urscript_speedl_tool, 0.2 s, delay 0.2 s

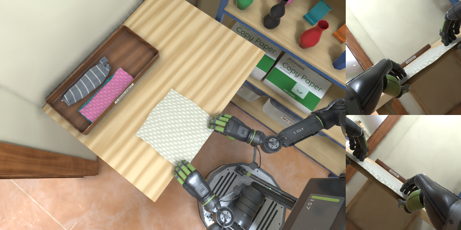R 174 936 189, -68 67 30, -61 -74 27, 22, tips 16 30 124, 21 66 125, 4 67 125, -13 63 122, -27 65 109. L 55 935 36, -48 67 56, 43 74 -52, 23, tips 15 -29 124, 21 -67 125, 4 -67 125, -13 -65 122, -27 -67 109. Base. Camera 933, 1 97 25, 100 -1 0

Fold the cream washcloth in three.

speedl(in_tool([0.000, 0.000, 0.000, 0.00, 0.00, 0.00]), a=5) # right
rq_move(220) # right
set_thumb([0.000, 0.000, 0.001]) # right
set_index([0.000, -0.010, 0.000]) # right
set_middle([0.000, -0.008, -0.003]) # right
set_ring([0.000, -0.017, 0.000]) # right
set_little([-0.002, -0.008, 0.000]) # right
speedl(in_tool([0.002, 0.000, -0.004, 0.00, 0.00, 0.00]), a=5) # left
rq_move(210) # left
set_thumb([0.000, -0.007, -0.005]) # left
set_index([0.004, 0.003, -0.003]) # left
set_middle([0.000, -0.002, 0.002]) # left
set_ring([0.000, 0.005, 0.001]) # left
set_little([0.000, 0.000, 0.000]) # left
set_base([0.000, 0.000, 0.00])
